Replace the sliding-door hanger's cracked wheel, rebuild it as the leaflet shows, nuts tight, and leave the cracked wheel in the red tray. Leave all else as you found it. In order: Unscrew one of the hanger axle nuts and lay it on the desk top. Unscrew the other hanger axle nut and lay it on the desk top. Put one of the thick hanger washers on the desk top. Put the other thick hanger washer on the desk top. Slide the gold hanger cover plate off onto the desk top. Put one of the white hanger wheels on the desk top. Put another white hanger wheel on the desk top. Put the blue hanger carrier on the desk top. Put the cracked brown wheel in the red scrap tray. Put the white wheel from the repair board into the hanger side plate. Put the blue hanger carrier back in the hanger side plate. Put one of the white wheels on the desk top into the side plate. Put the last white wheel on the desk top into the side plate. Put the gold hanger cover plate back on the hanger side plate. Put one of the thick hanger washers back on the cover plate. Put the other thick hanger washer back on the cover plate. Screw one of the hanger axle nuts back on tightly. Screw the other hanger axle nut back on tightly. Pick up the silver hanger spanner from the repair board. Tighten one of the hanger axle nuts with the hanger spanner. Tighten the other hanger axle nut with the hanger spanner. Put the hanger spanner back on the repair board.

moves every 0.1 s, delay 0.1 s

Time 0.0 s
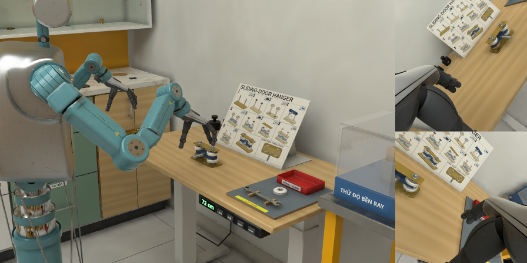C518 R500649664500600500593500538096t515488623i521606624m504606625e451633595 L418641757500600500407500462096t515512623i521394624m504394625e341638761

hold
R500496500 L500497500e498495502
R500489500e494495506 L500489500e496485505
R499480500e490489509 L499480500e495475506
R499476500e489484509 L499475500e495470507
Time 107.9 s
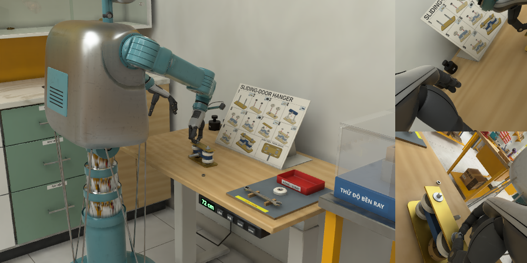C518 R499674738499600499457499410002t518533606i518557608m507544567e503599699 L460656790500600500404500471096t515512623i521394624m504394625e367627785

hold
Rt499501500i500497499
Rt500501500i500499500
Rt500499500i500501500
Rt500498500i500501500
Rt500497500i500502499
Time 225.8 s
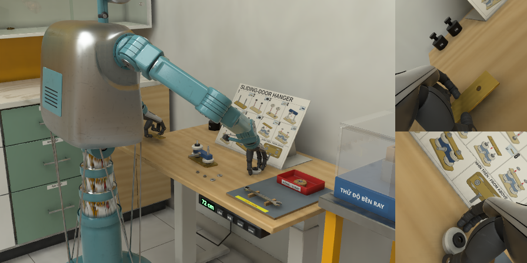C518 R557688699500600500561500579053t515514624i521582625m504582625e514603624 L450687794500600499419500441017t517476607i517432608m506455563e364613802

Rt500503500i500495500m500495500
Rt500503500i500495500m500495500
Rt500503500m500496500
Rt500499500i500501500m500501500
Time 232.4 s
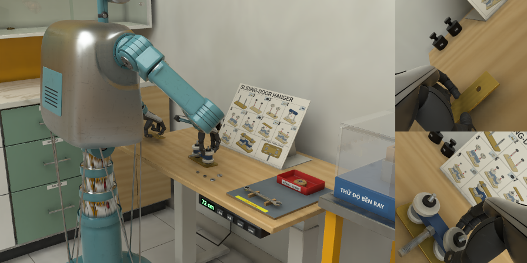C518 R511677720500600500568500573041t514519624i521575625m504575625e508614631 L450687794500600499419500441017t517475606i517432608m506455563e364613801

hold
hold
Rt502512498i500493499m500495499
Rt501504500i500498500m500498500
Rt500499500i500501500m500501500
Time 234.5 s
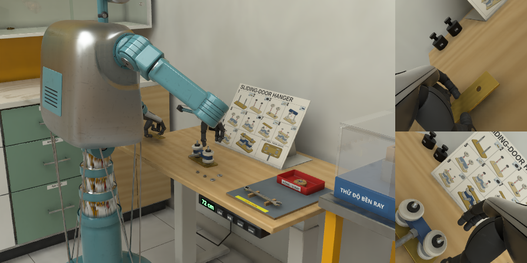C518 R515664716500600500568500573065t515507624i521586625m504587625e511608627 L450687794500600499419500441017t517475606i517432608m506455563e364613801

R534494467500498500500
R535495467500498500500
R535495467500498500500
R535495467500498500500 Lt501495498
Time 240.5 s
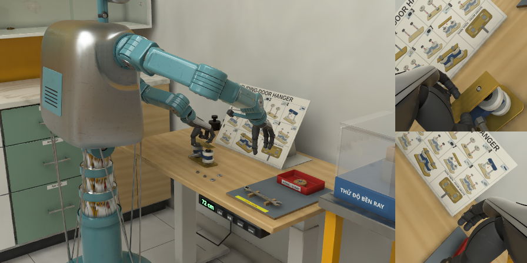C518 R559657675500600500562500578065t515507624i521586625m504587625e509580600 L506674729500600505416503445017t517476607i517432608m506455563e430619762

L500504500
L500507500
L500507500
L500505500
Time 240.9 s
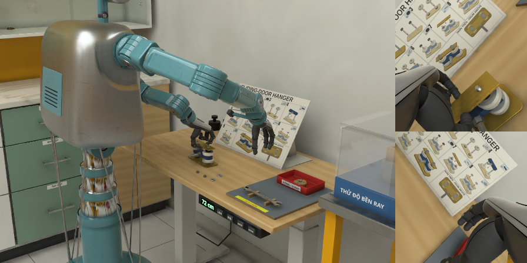C518 R559657675500600500562500578065t515507624i521586625m504587625e509580600 L506676729500600505416503445017t517476607i517432608m506455563e430619762

L500503500
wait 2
Lt500497499i501505498
Lt501500500i500501500
Lt500501500i500499500
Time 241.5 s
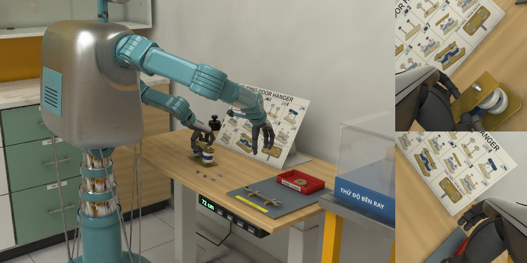C518 R559657675500600500562500578065t515507624i521586625m504587625e509580600 L506677729500600505416503445017t517476607i517432608m506455563e430620761

Lt500502500i500499500
Lt499503500i500498500
Lt499503500i499498500
Lt498507500i499493499m500501504
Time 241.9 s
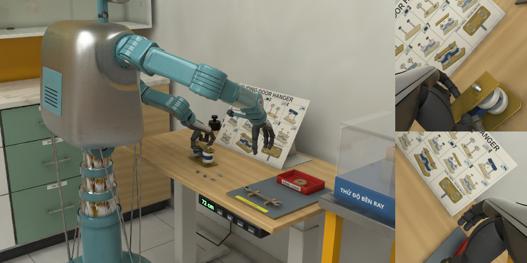C518 R559657675500600500562500578065t515507624i521586625m504587625e509580600 L506677729500600505416503445020t517478607i517430609m506455563e430620761

Lt499504500i499494499m500502507
Li500496499m500502508
Lm500500506
L499492501m500499504
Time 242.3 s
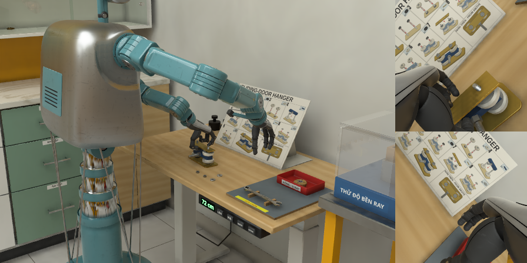C518 R559657675500600500562500578065t515507624i521586625m504587625e509580600 L506677729500600505416503445028t515483607i516424608m506457569e430620761

L498476502t501499499m500499503
L493470511500501500500
L483476525500503500500e488496535
L474485536499505501500e478497546
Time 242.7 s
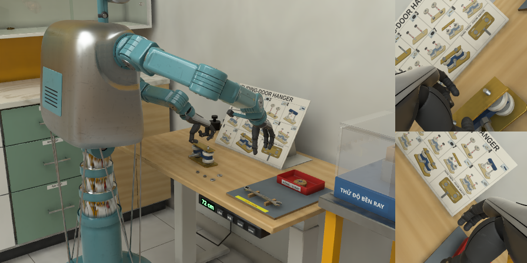C518 R559657675500600500562500578065t515507624i521586625m504587625e509579600 L504669731500600505416503446027t516482606i517424607m506456574e429619766

L470489540499505501500e471497548
L469492541499505501500e466495546
L469493541499505500500e463492543
L470493542499506500500e461489541
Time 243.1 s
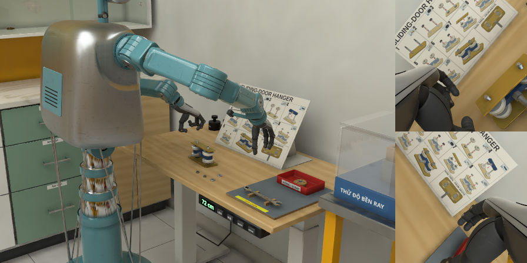C518 R559657675500600500562500578065t515507624i521586625m504587625e509580600 L492664747500600504412502452027t516482606i517424607m506456574e418617785

L469493542499506501500e459486538
L469492542499505501500e457483535
L470492541499505501500e456479532
L470493541499505501500e455476528
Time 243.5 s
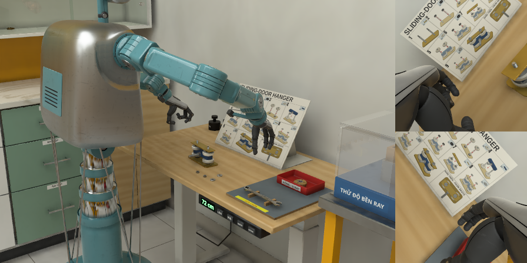C518 R559657675500600500562500578065t515507624i521586625m504587625e509580600 L479661764501600503409502459027t516482606i517424607m506456574e400611801

L470493542499505501500
L469493542498505500500
L469492541498506500500
L476494532
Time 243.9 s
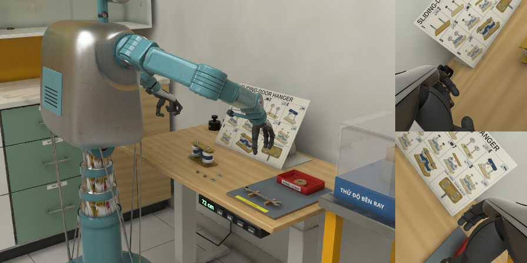C518 R559657675500600500562500578065t515507624i521586625m504587625e509579600 L466657782500600501406501467027t516482606i517424607m506456574e380601811

L489497516500502500500
hold
hold
hold
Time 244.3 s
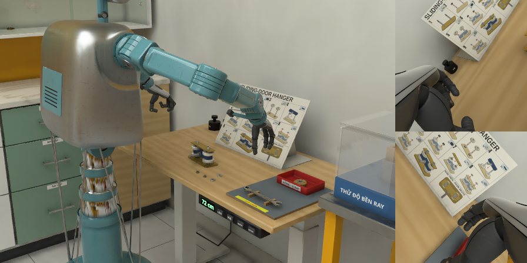C518 R559657675500600500562500578065t515507624i521586625m504587625e509579600 L459656790501600500404500471027t516482606i517424607m506456574e370594814

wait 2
Rt500498501i499503501m500495499
Rt500492501i497509501m500479490
Rt500486500i495515500m501464472
Rt500484498i495515498m502464460
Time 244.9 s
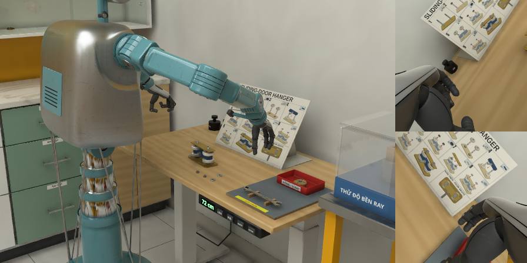C518 R559657675500600500562500578066t515504625i520591626m504579623e509579600 L459656790500600500404500470027t516482606i517424607m506456574e370595814

Rm502479461
hold
Rm500499491
Rm500499497
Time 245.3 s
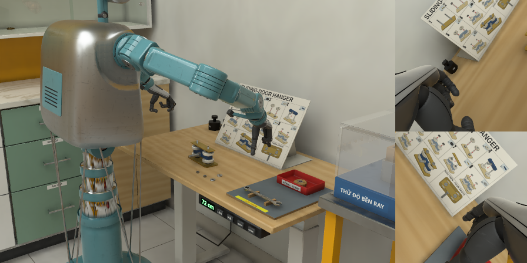C518 R559657675500600500562500578071t515489623i516604624m506544578e509579600 L459656790500600500404500470027t516482606i517424607m506456574e370595814

R498502501500498500500t500502501i499496501
R486511506500488500500t500507501i499491501
R472522512500477500500t500511501i500488500m500500499
R466528515500472500500t500513501
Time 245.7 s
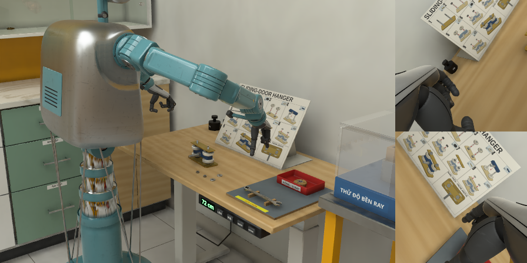C518 R557659676500600500556500583066t515490624i515598626m506543575e509580601 L459656790500600500404500470027t516482606i517424607m506456574e370595814

R466528516500472500500i500496498
R466528515500472500500i500494490
R466527515500472500500t500501498i501489483e505516514
R465528515500471500500t500505493i501489484
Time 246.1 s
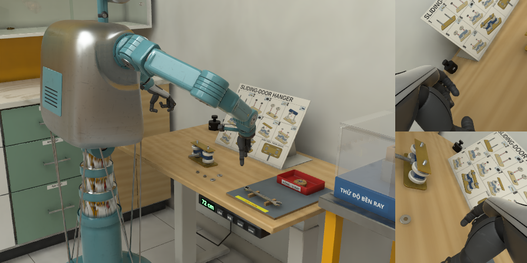C518 R542671682500600500519500598047t515503625i515588624m506543574e510586604 L459656790500600500404500470027t516482606i517424607m506456574e370595814

R466527516500471500500t500509486i501491490
R466528516500471500500t500511483i500495497
R468526514500474500500t500510487i500496499
R480516509500484500500t501510493i500496500
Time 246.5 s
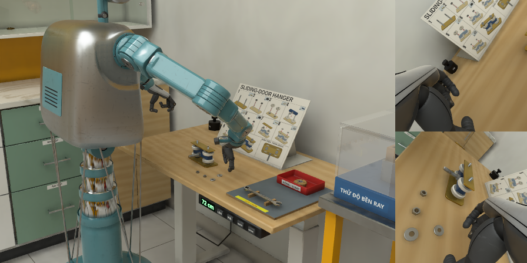C518 R528683689500600500477500597031t516513613i516574607m506543574e511595612 L459656790500600500404500470027t516482606i517424607m506456574e370595814

R493505503500494500500t500500501
Rt500501499i500499500
Rt501503499i500499500
Rt500501498 L500500500
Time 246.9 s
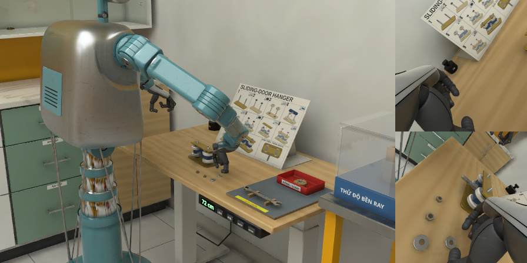C518 R522687691500600500463500593024t516518608i517571607m506543574e511599615 L459656790500600500404500470027t516482606i517424607m506456574e370595814

Rt500503499i500496499m500500499
R501500500t500502500i500500501m501500500
Ri500498500m501500500
R501499500i500502500m500500501
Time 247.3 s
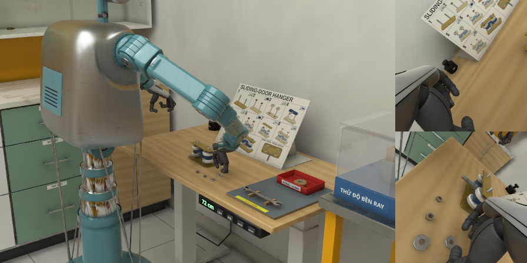C518 R522687691500600500463500593019t516522606i517569607m506543574e511599615 L459656790500600500404500470027t516482606i517424607m506456574e370595814

hold
Ri500502500
hold
R500504500
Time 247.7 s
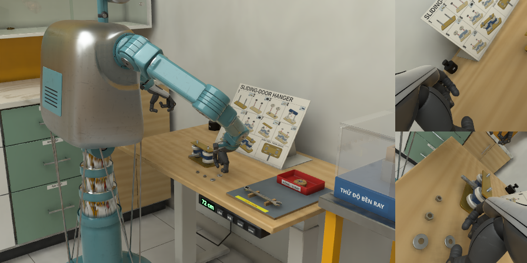C518 R523686691500600500463500593019t517523606i517571607m506543574e511599615 L459656790500600500404500470027t516482606i517424607m506456574e370595814

R499511499500499499500
R499515499
R499514499
R500510500
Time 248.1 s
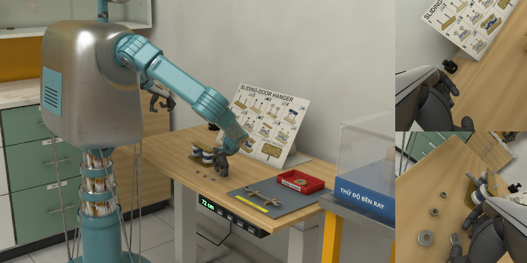C518 R522691691500600500462500592019t517523606i517571607m506543574e511601616 L459656790500600500404500470027t516482606i517424607m506456574e370595814

hold
R500501499500500500500
R500501499
Ri499500501
Rt501505500i500496501
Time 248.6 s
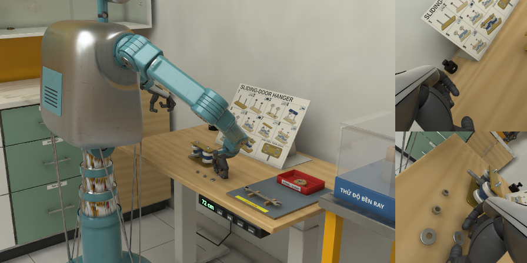C518 R522692691500600500462500592019t517523606i517571607m506543574e510603617 L459656790500600500404500470027t516482606i517424607m506456574e370595814

hold
Ri501496500
Ri500495500
Rt500501500
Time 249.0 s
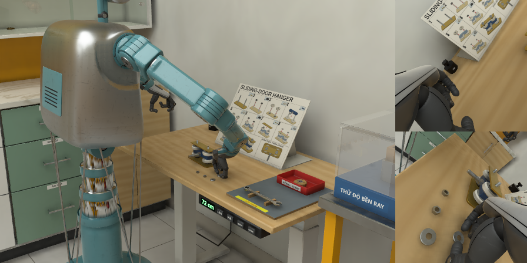C518 R522692691500600500462500593012t517528606i518567607m506543574e510603617 L459656790500600500404500470027t516482606i517424607m506456574e370595814

Rt500501500i500496501
Rt500502500i500496501
Rt500503500i500496500
Rt500504500i500495500
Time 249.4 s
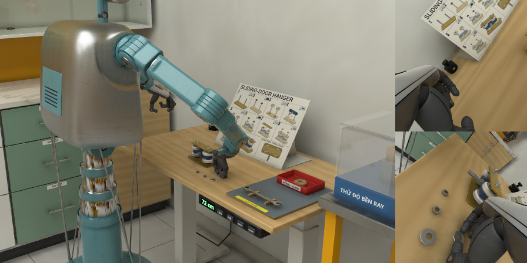C518 R522692691500600500462500593008t517530606i518562608m506543574e510603617 L459656790500600500404500470027t516482606i517424607m506456574e370595814

Rt500499500i500499500
Rt500502499i500498499m500500498
Rt501503498i501497498m500500497
R500500499m500500497
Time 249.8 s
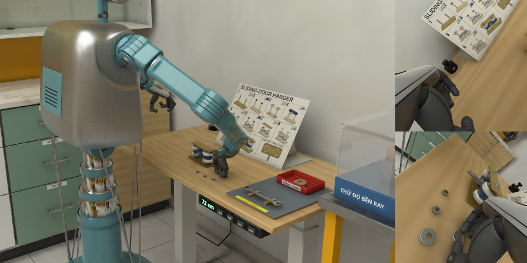C518 R522692691500600500462500593007t517530606i518561607m506543573e510602617 L459656790500600500404500470027t516482606i517424607m506456574e370595814

R500497500t501504499i501496499m500500497
R500490500t500503498m500500497
R500483500t500504498i501495498m500500497
R500484500m500500497
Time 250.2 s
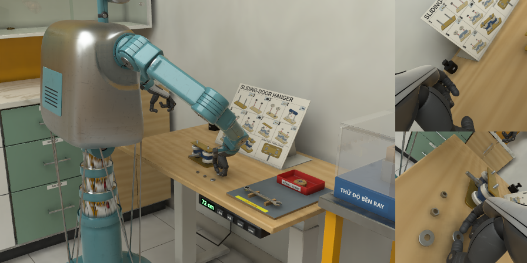C518 R522690690500600500462500592007t518531606i518562608m506543570e511601616 L459656790500600500404500470027t516482606i517424607m506456574e370595814

hold
Rm500500497
hold
R500500500m500500497
R500488500
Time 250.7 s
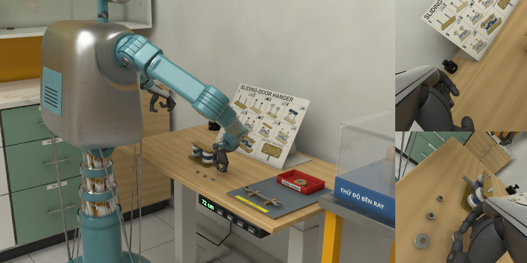C518 R522687690500600500462500593007t518531607i519562608m506543566e511599615 L459656790500600500404500470027t516482606i517424607m506456574e370595814

R500466500e505479489
R498455506m500501499e506475490
R492458517
R486471530
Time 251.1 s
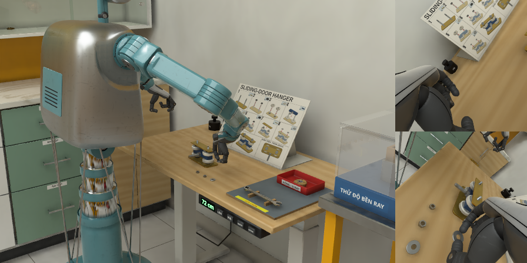C518 R522675691501600500462500593007t518531607i519562608m506544564e513592612 L459656790500600500404500470027t516482606i517424607m506456574e370595814

R481487541
R479497548
R478500550501499501500
R477500549
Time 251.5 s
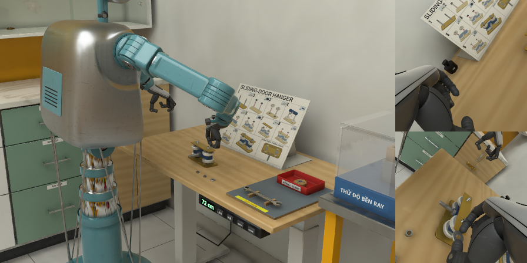C518 R515668707500600500462500592007t518531607i519562608m506544563e516595620 L459656790500600500404500470027t516482606i517424607m506456574e370595814

R477500549e506513542
R478500549500500499500
R478500549
R483500538
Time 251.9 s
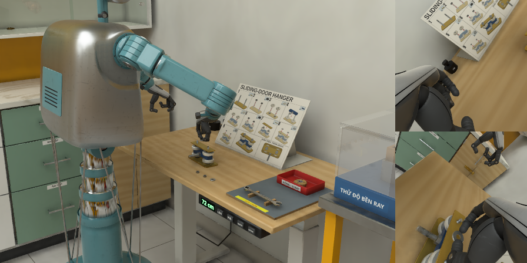C518 R505668728500600500461500592007t518531607i519562608m506544563e518601638 L459656790500600500404500470027t516482606i517424607m506456574e370595814

R491499518
R498499504
hold
hold
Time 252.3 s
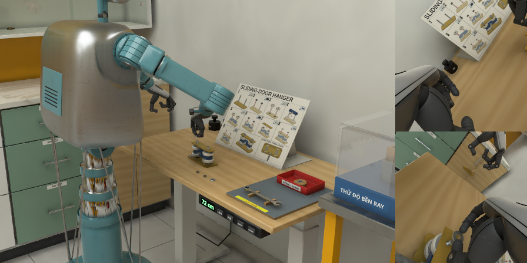C518 R500667738500600500461500592007t518531607i519562608m506544563e517604647 L459656790500600500404500470027t516482606i517424607m506456574e370595814

R501507500
R502512500500501501500
R502511500
R501508500
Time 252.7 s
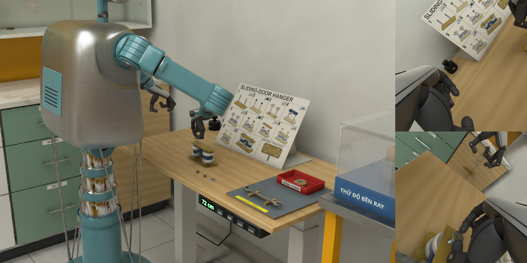C518 R501670738500600500462500592007t518531607i519562608m506544563e517605648 L459656790500600500404500470027t516482606i517424607m506456574e370595814

R500506500
R500504499
R500502499
R500501500
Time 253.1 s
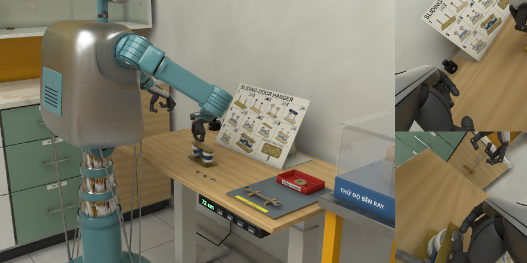C518 R501673738499600500462499592007t518531607i519562608m506544563e516606648 L459656790500600500404500470027t516482606i517424607m506456574e370595814

hold
hold
R500502500
R500504500
R500505500
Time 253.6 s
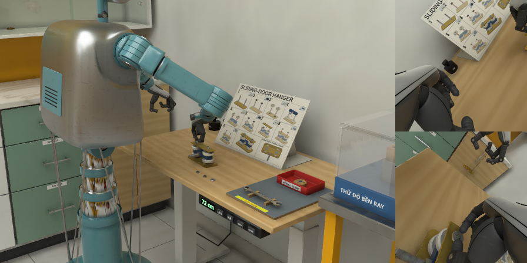C518 R501673738499600500462499593007t518531607i519562608m506544563e516606648 L459656790500600500404500470027t516482606i517424607m506456574e370595814

R500505500
hold
hold
hold
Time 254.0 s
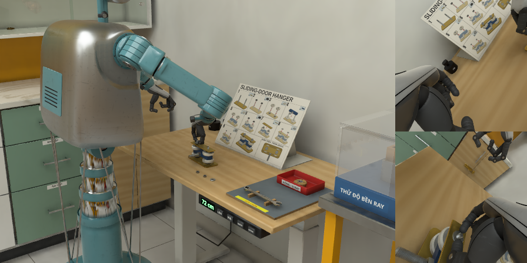C518 R501675738499600500462500593007t518531607i519562608m506544563e515607648 L459656790500600500404500470027t516482606i517424607m506456574e370595814

Rt500502499i500497499
Rt501500500i500499500
Rt500499500i500501500
Rt500498500i500502500
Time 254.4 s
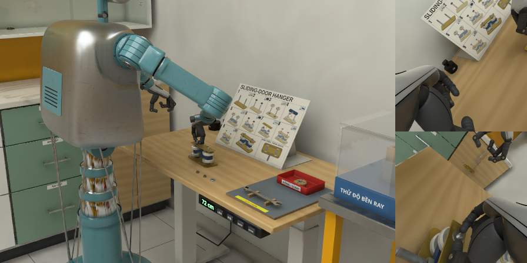C518 R501675738499600500462500593007t518531607i518562608m506544563e515607648 L459656790500600500404500470027t516482606i517424607m506456574e370595814

Rt499497501i500503500
Rt499493501i499508500m500499504
Rm500500506
Rm500500506
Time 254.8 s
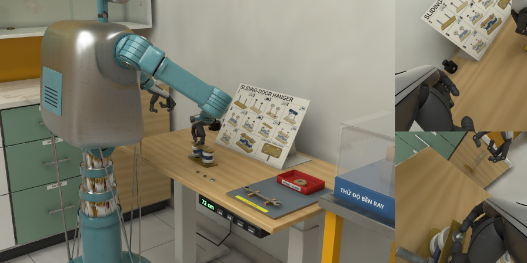C518 R501675738499600500462500593012t518527607i518565608m506544564e515607648 L459656790500600500404500470027t516482606i517424607m506456574e370595814

Rt499499499i499502500m500500506
Rm500500505
R500492497
R502478492m500500502
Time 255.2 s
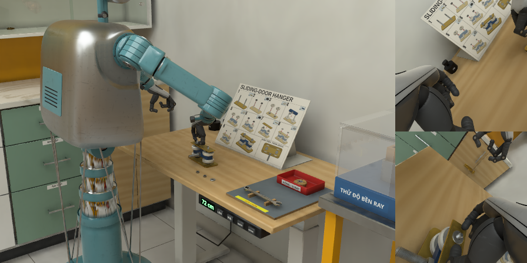C518 R501675738499600500462500593019t517524607i517570608m506544572e515607648 L459656790500600500404500470027t516482606i517424607m506456574e370595814

R505475481
R509485466
R512496455
R513500451
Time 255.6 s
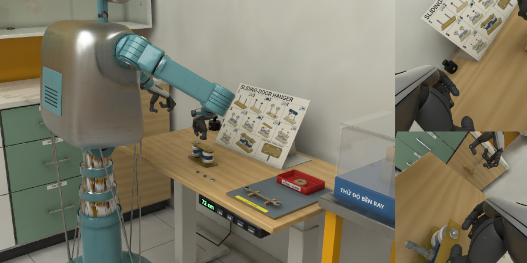C518 R503667730500600500462499593019t516524607i517571608m506544574e518602639 L459656790500600500404500470027t516482606i517424607m506456574e370594814

R512500451
R512500451e495480460
R513500452
R513501452
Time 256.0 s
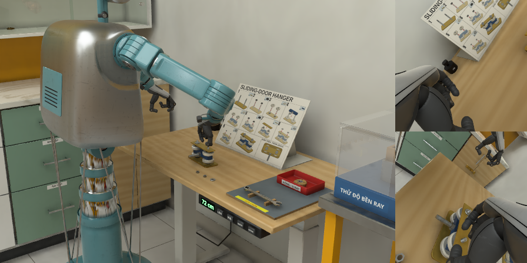C518 R508667709500600501462499593019t516524607i517571608m506544574e516595620 L459656790500600500404500470027t516482606i517424607m506456574e370595814

R512501451
R512501451
R510510459
R508527471
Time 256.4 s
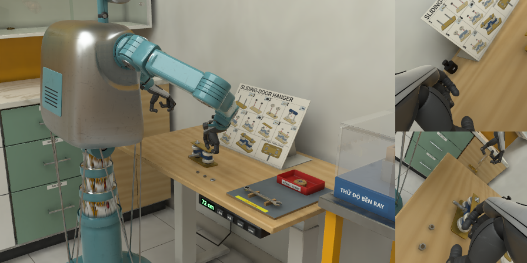C518 R514667688500600501462499593019t516524607i517571608m506544574e511586605 L459656790500600500404500470027t516482606i517424607m506456574e370595814

R504541484
R501547494
R500538499
R500519500
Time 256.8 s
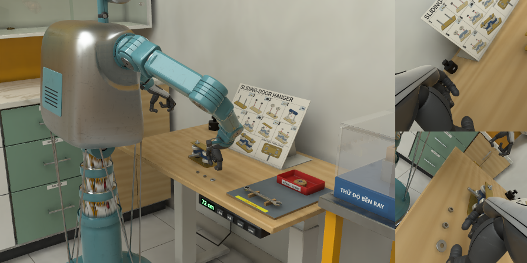C518 R516682680499600501462499592019t516523607i517571608m506544574e509591606 L459656790500600500404500470027t516482606i517424607m506456574e370595814

hold
hold
R499506499
R498512498499500499500
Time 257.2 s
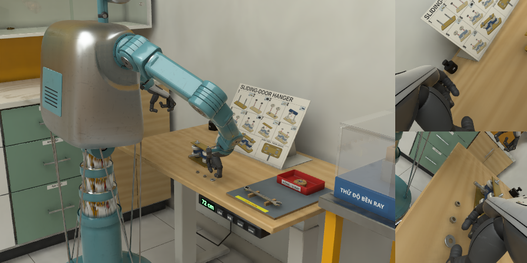C518 R516687680499600500462499593019t516523607i517571608m506544574e509594607 L459656790500600500404500470027t516482606i517424607m506456574e370595814

R498514498
R499512500
R500507500e501502504
hold
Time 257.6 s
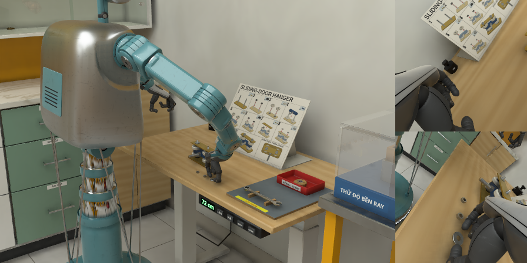C518 R515692680500600500462500592019t516523607i517571608m506544574e508597609 L459656790500600500404500470027t516482606i517424607m506456574e370595814

hold
hold
Rt501503500i500498501
Rt501505500i500495501
